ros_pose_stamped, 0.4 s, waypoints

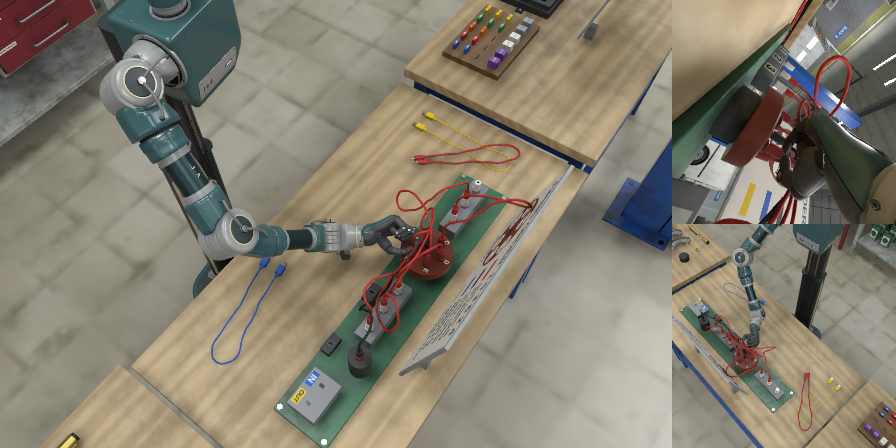R 606 25 922, 99 -14 1, 14 99 9, 0, tips 15 37 106, 19 54 109, 6 45 63, -10 43 55, -22 42 51. Base. Camera 835 -660 2181, -30 44 -85, 87 49 -5
pose: {position: {x: 0.6060, y: 0.0254, z: 0.9219}, orientation: {x: 0.080, y: 0.697, z: -0.019, w: 0.712}}
gripper: {position: 0.0000}
thumb: {thumb_x: 0.0145, thumb_y: 0.0374, thumb_z: 0.1065}
index: {index_x: 0.0188, index_y: 0.0539, index_z: 0.1088}
middle: {middle_x: 0.0063, middle_y: 0.0453, middle_z: 0.0628}
ring: {ring_x: -0.0101, ring_y: 0.0432, ring_z: 0.0554}
little: {little_x: -0.0219, little_y: 0.0417, little_z: 0.0506}
base: {forward: 0.0000, left: 0.0000, turn_left: 0.000}

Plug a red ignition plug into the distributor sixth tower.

pose: {position: {x: 0.6043, y: 0.0244, z: 0.9179}, orientation: {x: 0.074, y: 0.702, z: -0.026, w: 0.708}}
thumb: {thumb_x: 0.0202, thumb_y: 0.0559, thumb_z: 0.0947}
index: {index_x: 0.0227, index_y: 0.0356, index_z: 0.0956}
ring: {ring_x: -0.0107, ring_y: 0.0437, ring_z: 0.0554}
little: {little_x: -0.0214, little_y: 0.0413, little_z: 0.0507}
